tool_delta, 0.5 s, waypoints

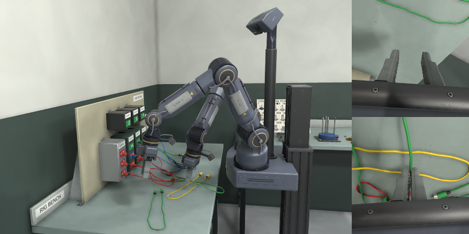R 47 521 1322, -19 98 8, -37 1 -93, 3. L -132 411 1115, -21 98 -5, 23 0 -97, 34. Base. Camera 574, 0 16 99, 100 2 0

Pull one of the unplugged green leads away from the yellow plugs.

R518575423484500430501 L500500500500500500500
